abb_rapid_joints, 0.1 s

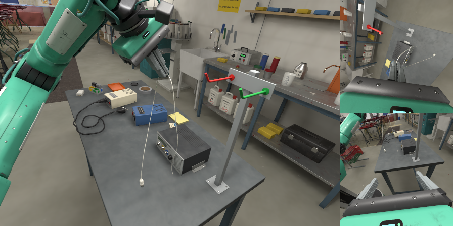R joints 61 27 -28 92 -71 89 -41, 606 -85 212, -12 90 -42, 99 14 1, 110. L joints 137 59 -84 103 -86 107 -32, 514 361 438, 59 11 -80, -77 -23 -60, 1. Torso joints 516. Camera 327 -26 574, 42 75 -51, 89 -45 8
T_ROB_R: MoveAbsJ [61.0,26.7,-27.6,91.8,-71.4,88.6,-40.7], vmax, fine, tool0;
T_ROB_R: g_MoveTo 110.0;
T_ROB_L: MoveAbsJ [136.7,58.6,-84.3,103.2,-86.0,107.3,-31.8], vmax, fine, tool0;
T_ROB_L: g_MoveTo 1.2;
Set_torso [515.6];

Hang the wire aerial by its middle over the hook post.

T_ROB_R: MoveAbsJ [60.8,26.8,-27.6,91.8,-71.5,88.6,-40.8], vmax, fine, tool0;
T_ROB_L: MoveAbsJ [137.3,54.1,-83.3,101.9,-86.6,105.1,-33.6], vmax, fine, tool0;
T_ROB_L: g_MoveTo 5.0;
Set_torso [516.8];
